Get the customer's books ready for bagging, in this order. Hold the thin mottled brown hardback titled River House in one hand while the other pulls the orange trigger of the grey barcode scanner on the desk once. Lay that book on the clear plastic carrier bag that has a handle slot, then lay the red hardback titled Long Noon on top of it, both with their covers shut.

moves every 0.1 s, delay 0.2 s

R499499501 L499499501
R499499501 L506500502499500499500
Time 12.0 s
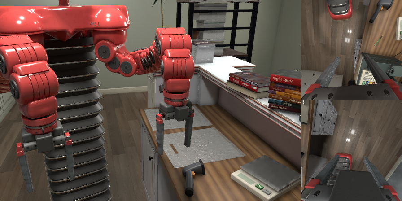C522 R444602372500600500411500455080e408540406 L519602410500600500589500545080e512540459

L515501504497499498500
Re502499498 L533504507494498495500e513514515
Re502499499 L551506511491498492500e520521524
L566508514488497490500
L575507517487496488463
Re502498499 L571507519488496488500e520526533
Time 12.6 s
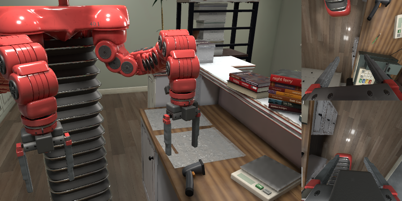C522 R444602372500600500411500455080e408540406 L524603411503600497589499546080e516543463

L562505517490497489500e512535521
Re502500499 L551503516492497490500e501541510
L547502516493496490500e496541501
L552504522493495488500e492542500
L561504529493494486500e491541501
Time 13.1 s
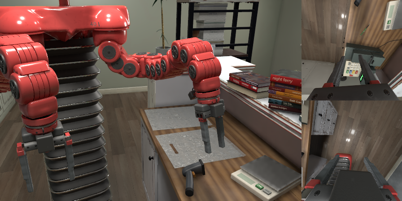C522 R444602372500600500411500455080e408539406 L552606417518597481586494550043e522554474

L566503539494493484500e491539501
L568503547495491483500e491538499
L564502554498491481500e489538494
L559502560501490480500e490538491
L551503567505490480500e490536493
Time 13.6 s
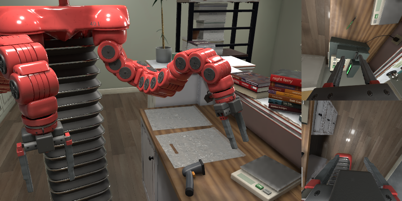C522 R444602372500600500411500455080e408540406 L575607427535590474581485557043e520569475

L545501572508489480500e490530498
L538499576511490481500e491528501
L532497579513490482500e492526503
L526497581515490483500e492526504
L523495582517491483500
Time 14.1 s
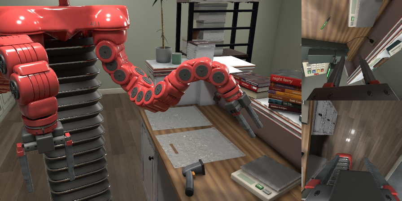C522 R444602372500600500411500455080e408540406 L596609451559579483567465566043e516581474

L519495583519491484500
L517493584521492485500
L515490584522493486500
L515489583523494486500
L516486582524495487500
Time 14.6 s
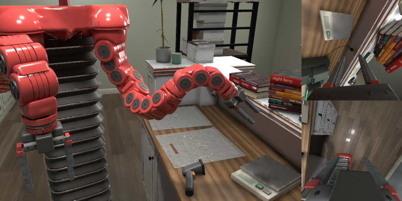C522 R444602372500600500411500455080e408539406 L605608482575566506549439562043e514591477

L517483581525495487500
L520479580525496487500
L522478578526497488500
L526472574525498488500
L529470569525500489500
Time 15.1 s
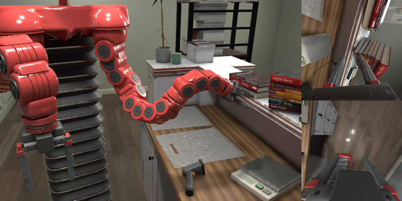C522 R444602372500600500411500455080e408539406 L612605511582550527535418545043e517602488

L530468561522501490500
L528470550519501492500
L520477533512501494500
L511486518507501496500
hold
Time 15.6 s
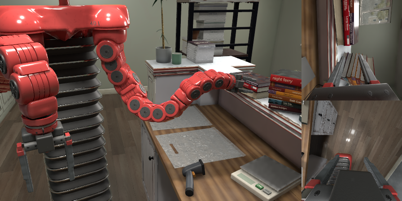C522 R444602372500600500411500455080e408539406 L624594539588525541521403514043e526608504

hold
hold
hold
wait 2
L498498501
L498497501e500497495
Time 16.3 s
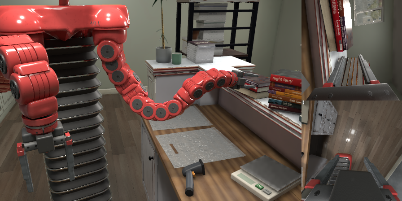C522 R444602372500600500411500455080e408539406 L627591543589519542517402508043e528609508

hold
hold
hold
hold
hold
L509499504
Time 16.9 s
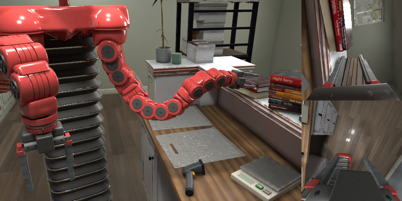C522 R444602372500600500411500455080e408540406 L627590543589519542517402508043e528608507

L521500507
L537500514
L549501520
L558501525500501500500
L560500530
L552501534
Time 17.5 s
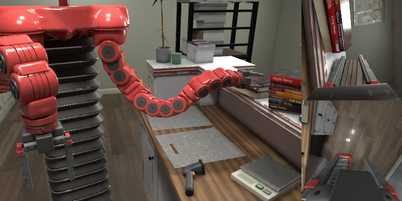C522 R444602372500600500411500455080e408540406 L634591545589519542517402508043e535606512

L539499536
L519499538
L502499539
L490499540
L484498540
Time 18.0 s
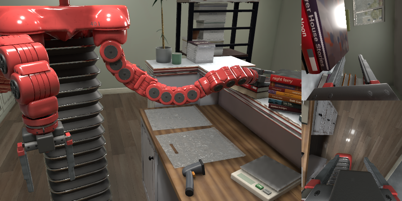C522 R444602372500600500411500455080e408540406 L655591557589519542517402508043e548598526

L482498540
L482498538
L483498526
L481499511
Re502499499 L469498492e481512480
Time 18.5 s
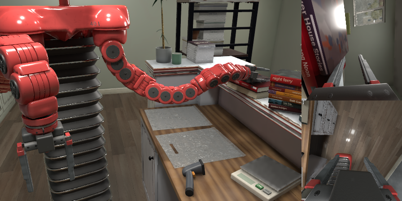C522 R444602372500600500411500455080e408540406 L651591572589519541517402508043e546600536

L454497479e471516463
L440499473e463520453
L434500475e459522454
L436503488500499499500
L442504505501500497500
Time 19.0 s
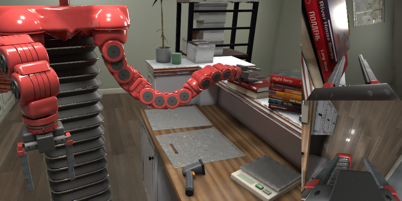C522 R444602372500600500411500455080e408540406 L639591570589519541517402508043e538605530

L451507529502500495500
L459509549503501494500
L464509563504501492500e471530546
L467510568504502492500e471529554
L469510568504502492500e471527557
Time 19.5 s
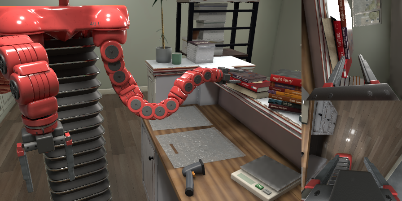C522 R444602372500600500411500455080e409540406 L619593571590516540514401507043e523615527

L470510564503502493500
L474508555503502493500
L479506544502501494500
L485504530
L490501519
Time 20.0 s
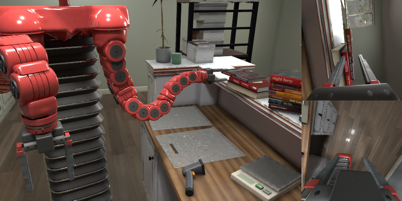C522 R444602372500600500411500455080e408540406 L608597596592505539504400502043e513625548

hold
hold
hold
L499499501
hold
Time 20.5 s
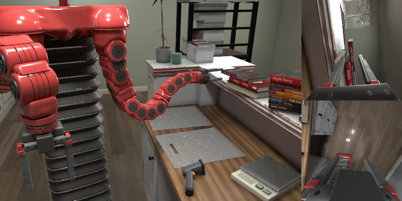C522 R444602372500600500411500455080e409540406 L603598606593500538500400500043e508628556

hold
L511498506
L524498511500499500500
L536498516500498500500e530487509
L542499519e533485511
L540498518e531484513
L534499516e525486514
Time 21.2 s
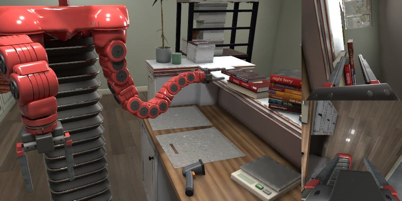C522 R444602372500600500411500455080e409540406 L609598608592500539500400500043e513626558

L522499511500500500500e517490509
L511497507
hold
L500499501500500500460
L499499500500500500460
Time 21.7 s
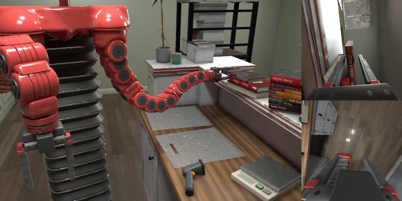C522 R444602372500600500411500455080e409540406 L621598613592500539500400500043e522621563

L499499500500500500460
L499499500500500500467
hold
hold
L498498501
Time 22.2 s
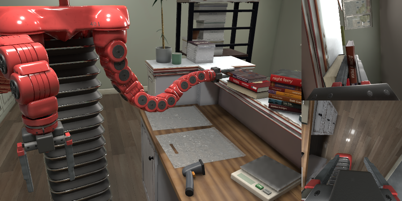C522 R444602372500600500411500455080e409540406 L622598614592500539500400500019e522621563

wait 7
L497491502
L497483502
L496472504
L497465504
L497469504499500498500
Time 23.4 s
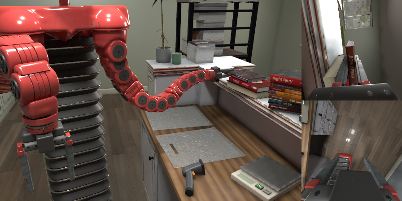C522 R444602372500600500411500455080e409540406 L622597614592501539501400500018e522620563

hold
hold
hold
hold
hold
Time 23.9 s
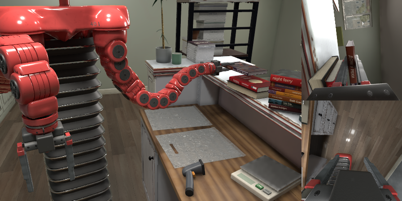C522 R444602372500600500411500455080e408540406 L621589615592501539501400500018e524616565

hold
hold
R505505504 L489493498500501496500
R513512509501500499500 L478488495500503493500
R527524517e521517506 L460481491501506489500e470518501
R538534524502501499484e530527509 L445476488502509487500e457522504
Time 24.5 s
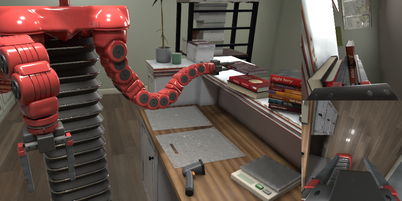C522 R445602373500600500411500455080e409540406 L620588615592500539500400500018e524616565

R547541530503502499500 L433479485502511487500
R552544534503502498500 L427483482503512489500
R554543536502502498500 L425496479504514493500e432525512
R555543538502502498500 L427508478504515498500e431522511
R554541540502502498500 L430523478504515504500e434519508
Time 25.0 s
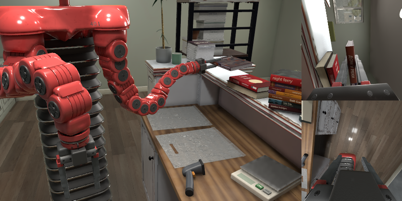C522 R461616382501600504410503456064e419548409 L599581610595486527486401498019e508623568

R554541542502502498500 L436537479504515510500e439517505
R553539544502502498500 L445551481504514514500e447514503
R554537545501503497500 L455564484504514518500e457513502
R552536547501503497500 L468574488503512521500
R552535549501504497500 L479579491502511522500
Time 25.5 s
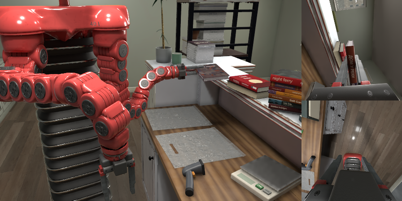C522 R482632397503600507409506459064e436556415 L574593602600494507495400494019e483631572

R550533552501504497500 L490582493501509523500
R549532554501504497500 L497584493500508523500
R547530557501504497500 L504582491499507521500
R545528559500504497500 L507581489499507520500
R544526560499504496500 L511580486498507519500
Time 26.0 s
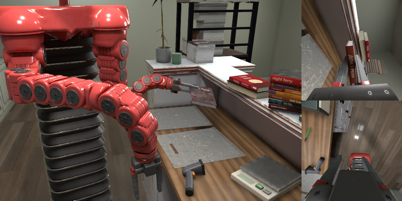C522 R500645413505599509407508463064e451564426 L569620599598520495519402490018e473634574

R541525563499504496500 L512578484498507519500
R539524565498505495500 L512573482497507517500
R537523566498505495500 L510567483497506516500
R534523568497505494500 L508551485497505512500
R532522568497505493500 L505535489498503508500
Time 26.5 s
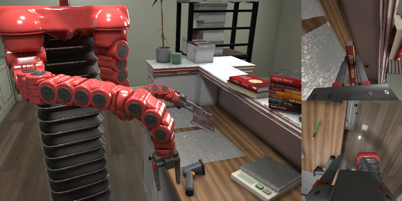C522 R519657439510599508406512469064e465571441 L574654593587546485544411487018e476637575

R529522570496506493500 L502518493498502504500
R528520570496506491500
R526520571496507490500
R525521571495508489500
R525520572495508487500 L498498500499500500500
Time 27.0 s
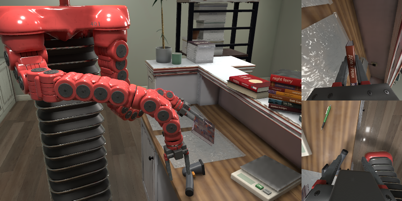C522 R532666465518598502405518475064e474575460 L576666590582554481552416486019e480639574

R524520571496509486500
R521518566497509487500
R519514557498508487500
R512509540498506491500 L499498500
hold
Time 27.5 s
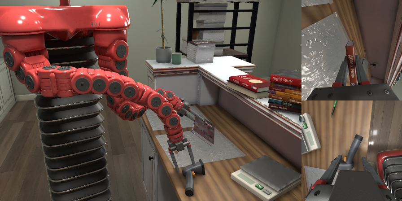C522 R542674491533594494406531484064e479579484 L576666589582554481553416487018e480639574

L499498500499500500500
hold
R500498500500500499500
hold
hold
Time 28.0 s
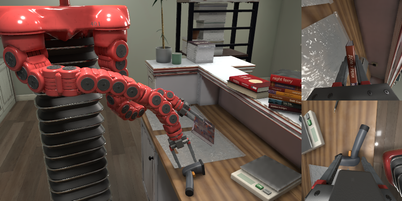C522 R544676498538592491408537488064e480582494 L576666589582555481553416487018e480639574

hold
R498498500
R497497500 L499498500
hold
hold
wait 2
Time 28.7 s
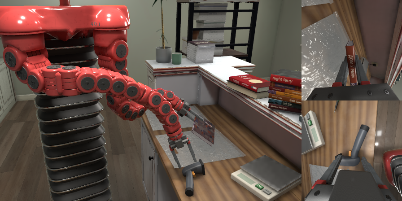C522 R544676498538592491408537488064e480582494 L576667589581555481553416487018e480639575

R500504501
R502510501
R505521501
R507530500
R507535499
R505535497
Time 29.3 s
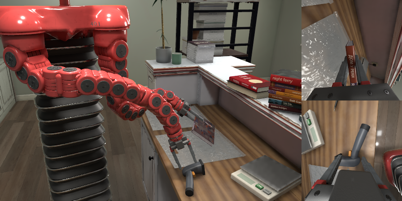C522 R545678498538592491408537488064e480585494 L576667589581555481553416487018e480639575

R503526495
R501517496
hold
hold
R498500500
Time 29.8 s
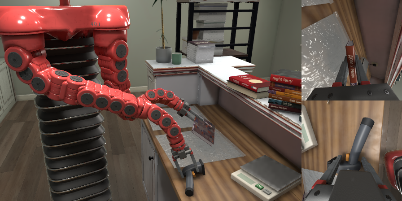C522 R548690498538592492408537488064e478602498 L576667589581555481553416487018e480639575

R498499500500500499460
R498499501500500499460
R498498500500500500460
R497498499500500500460
R498498500500500500460
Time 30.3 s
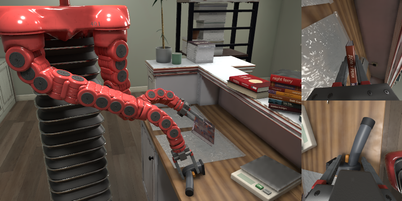C522 R548691498538592491408537488064e478604499 L576667589581555481553416487018e480639575

R498497501500500500490
R498497501500500500490
R498497500499500500490
hold
R498498500
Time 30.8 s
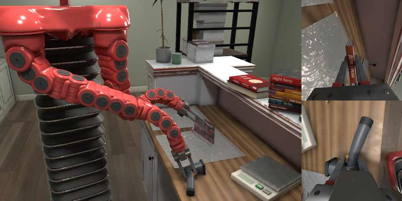C522 R548691498538592491408537488039e478604499 L576667589581555481553416487018e480639575

hold
hold
hold
R497498500500500500500
Re498502497
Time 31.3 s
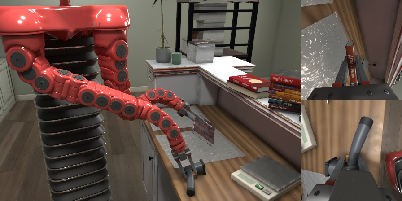C522 R548691498538592491408537488039e478604500 L576667589581555481553416487018e480639575

hold
hold
hold
hold
hold
